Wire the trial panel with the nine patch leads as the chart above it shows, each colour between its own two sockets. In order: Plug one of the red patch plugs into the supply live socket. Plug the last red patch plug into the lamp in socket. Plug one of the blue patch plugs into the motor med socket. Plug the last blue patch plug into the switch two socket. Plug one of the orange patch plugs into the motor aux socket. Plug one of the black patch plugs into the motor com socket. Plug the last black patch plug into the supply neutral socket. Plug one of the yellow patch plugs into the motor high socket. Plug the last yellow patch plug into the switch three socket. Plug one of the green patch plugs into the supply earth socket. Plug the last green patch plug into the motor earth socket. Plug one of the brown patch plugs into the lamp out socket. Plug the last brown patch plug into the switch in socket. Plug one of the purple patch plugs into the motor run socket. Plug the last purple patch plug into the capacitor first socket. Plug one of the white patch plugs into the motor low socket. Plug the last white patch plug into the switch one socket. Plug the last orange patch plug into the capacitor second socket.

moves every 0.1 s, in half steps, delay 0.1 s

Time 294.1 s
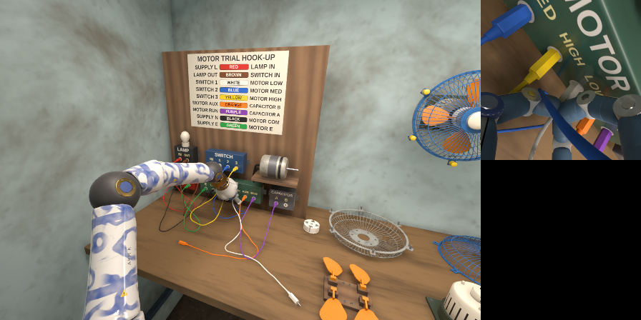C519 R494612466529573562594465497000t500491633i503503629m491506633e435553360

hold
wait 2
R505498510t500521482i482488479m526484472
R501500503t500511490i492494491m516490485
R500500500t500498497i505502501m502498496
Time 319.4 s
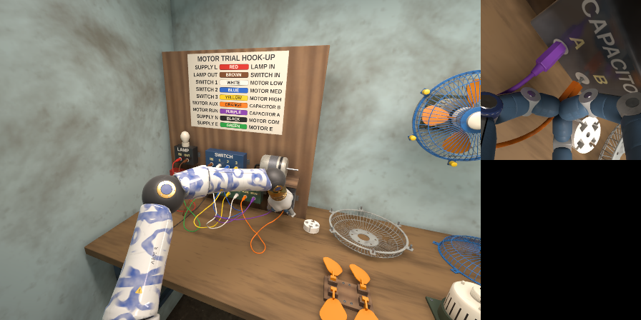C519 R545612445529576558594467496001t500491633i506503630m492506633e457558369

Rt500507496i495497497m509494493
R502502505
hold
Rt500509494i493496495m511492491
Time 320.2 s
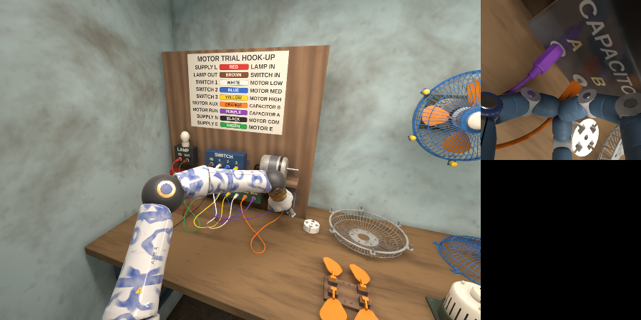C519 R546612445530573561594466494000t500491633i505503629m492506633e456557368

R503500510513500494500e503486486
R504500512513500494500
R506500515
R505500516
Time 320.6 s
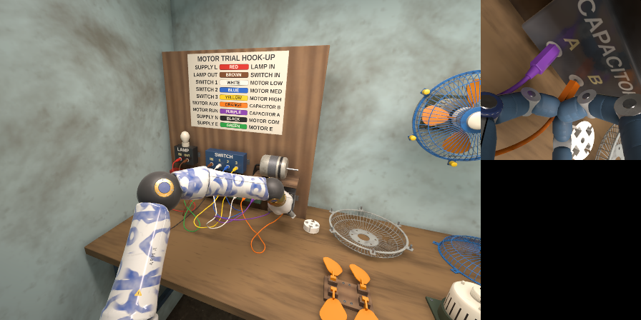C519 R546612446533567567592463491000t500491633i504503629m492506633e456554365

R506500519503500499500
R506500515
R507500517
R508502520
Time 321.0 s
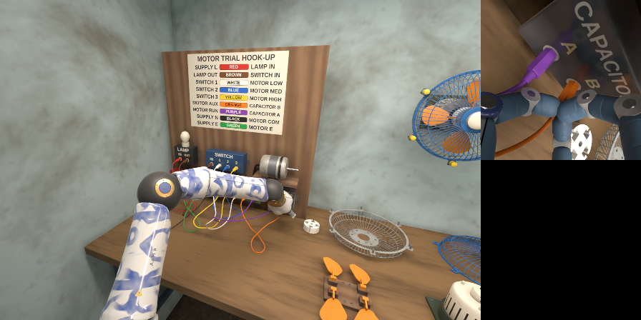C519 R546612447534565568592462491000t500491633i504503629m492506633e456554365

hold
hold
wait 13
R509500522
R509498524
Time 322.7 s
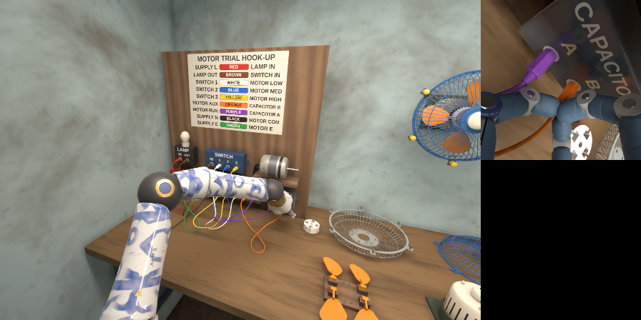C519 R546612447534565568592462491000t500490632i504502628m492506633e457555366

hold
hold
R506500515i480488478
R502500507t500517487i486492486m521487478
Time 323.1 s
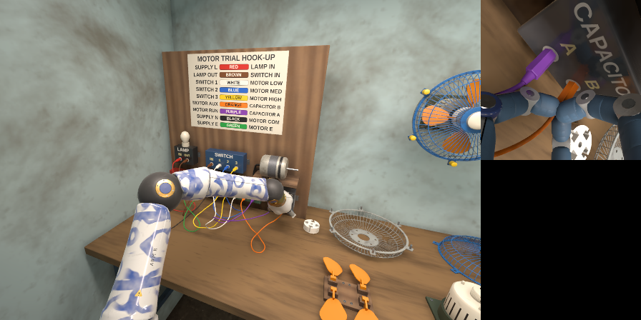C519 R546612447534565568592462491000t500490632i503502628m491505633e457555366

R501500504t500505495i498499498m508495492
R501498503t500496500i509505504m497501499
Rt500494500i510506504m495502499
R499496497t500494501m494503500
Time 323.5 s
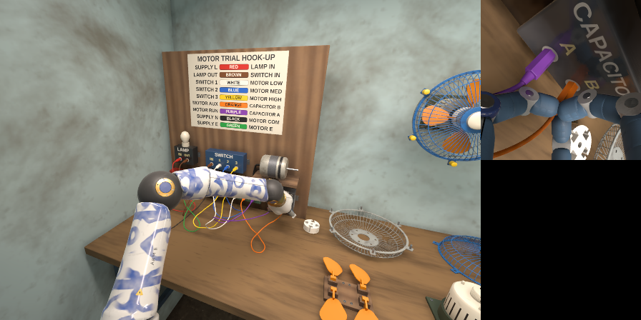C519 R547612447534564569592461491004t500489632i507504630m491506632e456554365

R490496480t500495501
R484492461497500501500t500496501m498501501
R478484448495500502500
R478476442494500504500t500497500i503502500m498501500
